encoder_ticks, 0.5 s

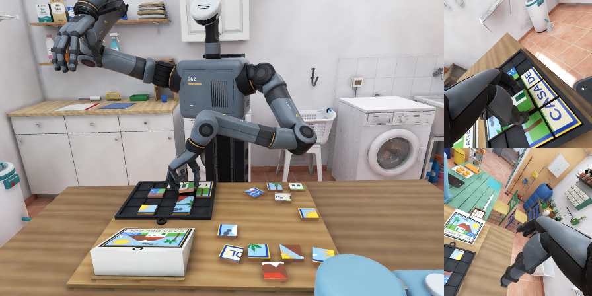R joints 93 79 -52 112 87 -92 55, 563 -200 453, 0 0 -100, 100 0 0, 96, tips 17 -13 122, 29 106 123, 6 107 125, -18 107 121. L joints 31 39 -44 124 57 -80 -8, 447 24 55, -3 13 -99, -24 96 13, 46, tips 16 -15 123, 26 -77 125, 6 -77 125, -14 -42 56. Torso joints 716. Base. Camera 1251 410 497, -90 -29 -34, -29 96 -3
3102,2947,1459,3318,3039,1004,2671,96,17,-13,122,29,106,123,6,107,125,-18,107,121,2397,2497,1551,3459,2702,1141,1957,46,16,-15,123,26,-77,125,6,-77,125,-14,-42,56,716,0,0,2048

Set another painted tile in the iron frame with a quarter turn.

3102,2948,1459,3318,3039,1004,2672,96,17,-13,122,29,106,124,6,107,125,-18,107,121,2386,2492,1540,3441,2690,1158,1955,31,17,-19,123,26,-75,124,6,-75,124,-13,-42,57,717,0,0,2048
